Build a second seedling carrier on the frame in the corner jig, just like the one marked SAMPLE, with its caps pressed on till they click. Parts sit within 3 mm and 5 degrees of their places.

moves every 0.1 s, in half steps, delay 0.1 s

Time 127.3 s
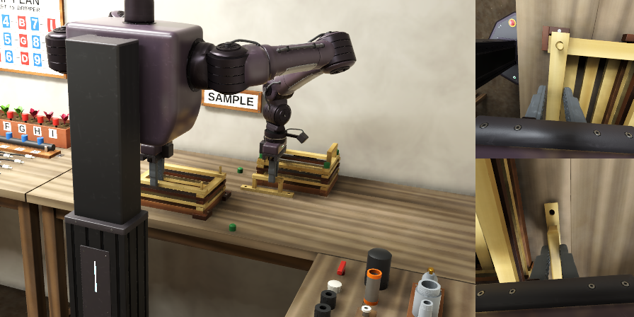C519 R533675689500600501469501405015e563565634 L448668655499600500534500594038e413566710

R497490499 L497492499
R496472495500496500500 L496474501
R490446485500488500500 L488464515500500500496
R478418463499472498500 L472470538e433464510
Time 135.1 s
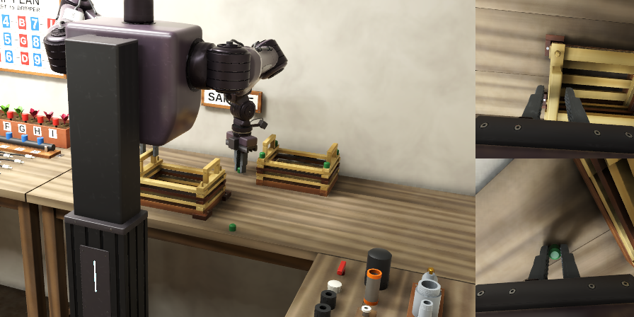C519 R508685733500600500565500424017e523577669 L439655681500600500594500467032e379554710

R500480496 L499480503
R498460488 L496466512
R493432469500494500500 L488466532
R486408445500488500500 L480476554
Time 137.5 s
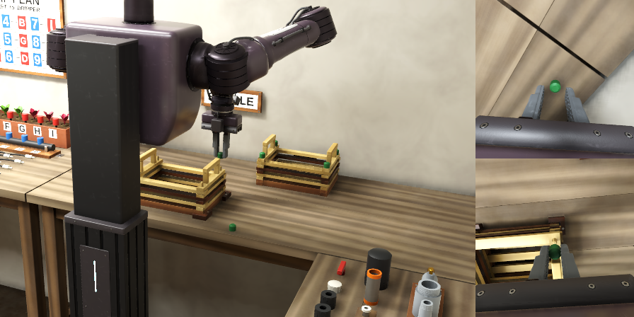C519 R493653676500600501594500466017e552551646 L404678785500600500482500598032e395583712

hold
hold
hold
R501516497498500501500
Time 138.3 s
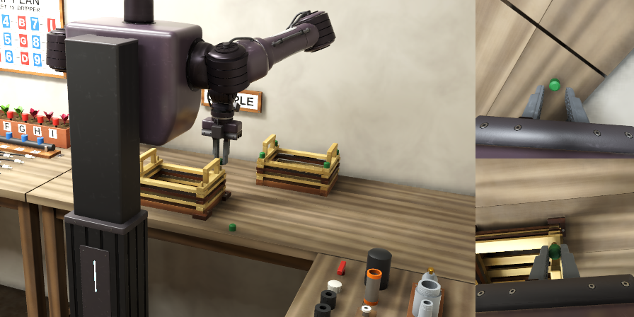C519 R493658676499600500594500466017e552554648 L404678785500600500482500598032e395583712

R499514498 L500530487501500502500
R499514498 L500530489
R501512497500500500511 L499520492500500500468
L500508494
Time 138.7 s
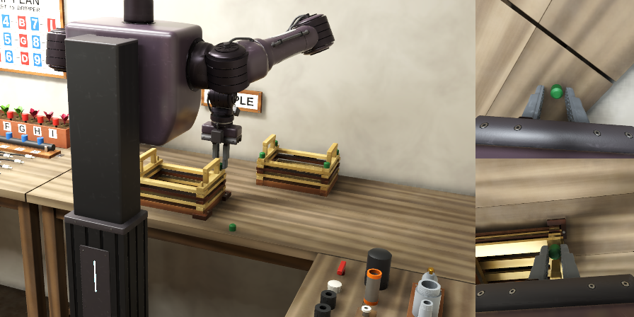C519 R493662676499600499594500466017e551556649 L404685784500600500482500598032e398588711

hold
hold
hold
hold
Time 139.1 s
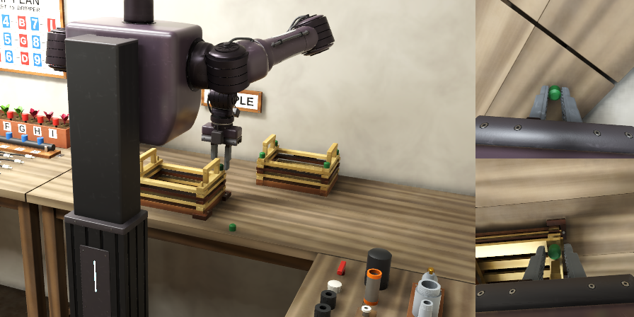C519 R493662676499600499594500466028e551557649 L404685784500600500482500598018e399589710

R499498498 L499494492
R499484498 L500478489
R501470497502500499472 L501460487500502500500
R500476496 L507444472500512500500
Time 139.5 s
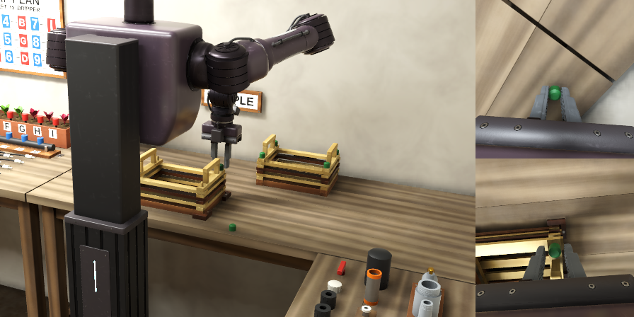C519 R493659676500600500594500467028e552555648 L404681784500600500483500599018e395585712

R499488496 L513434459500522500500
R499494496 L517426453500526500500
L522430438498536501500
R502502499 L530432427498546501500
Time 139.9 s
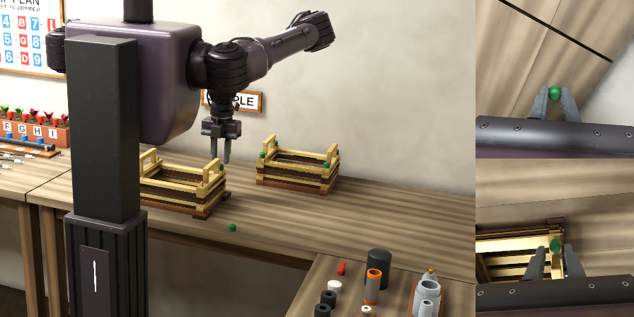C519 R492657676500600500594500466028e552554647 L407668776500600501500499600018e380573712

L536434418498552501500
R501504497 L545438398498564501500
R501506497 L555446377497578499500
R501514497 L557466368497586499500
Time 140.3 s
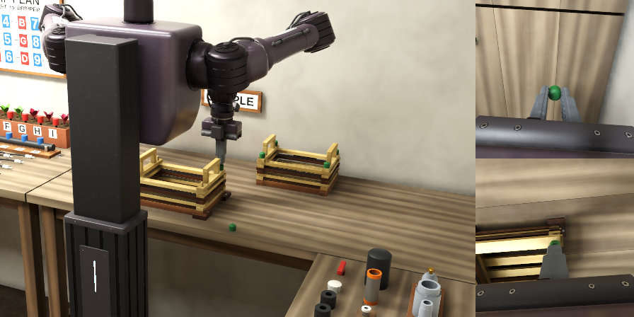C519 R493658676500600500594500466000e552554648 L416654756500600501544499590018e366562708

R501520497 L559488365498588501500e493482494
R501526497 L559500365498588501500e513484501
R501532497 L559504367496588501500
L560504369496586501500
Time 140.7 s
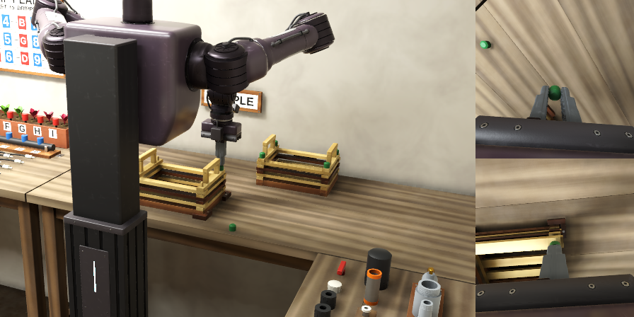C519 R493659676500600501594500467000e551555648 L430651723500600501594500535018e364556706

R501528497 L559502373498586501500
R501512497 L552500387498576501500
R503492497498500501537 L540500408498560501500e554488512
R513480501500504500500 L527504435497542499500
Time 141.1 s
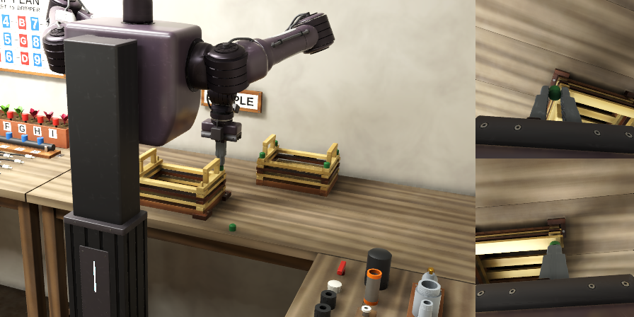C519 R493658676500600500594500467000e552555648 L441651698499600501597501478018e375555709

R527472505502512499500e518478474 L514508458499524498500
R553478499500528500500 L505504479500510500500
R577490495500542500500 L501500491
R575498466500550500500
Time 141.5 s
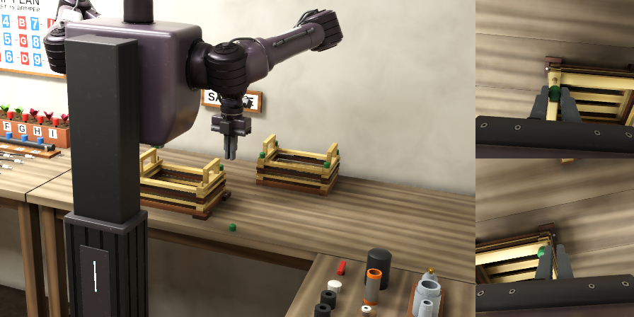C519 R502654677500600500588500452013e556553642 L443652693499600500594501466018e378555710

R557500436500552500500
R532506432500540500500
R511510445499524498500
R501506468499512498500
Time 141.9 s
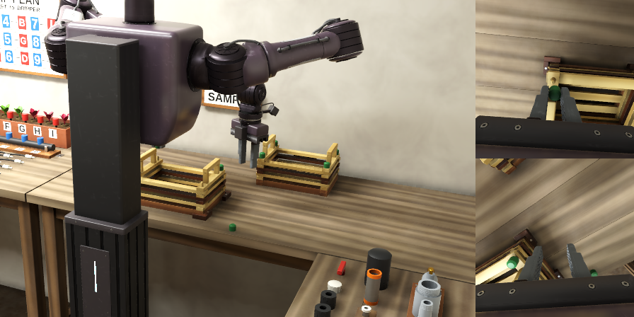C519 R513655665499600500567501426037e566556625 L444652693499600500594501467018e379555710

hold
R497500499
hold
hold
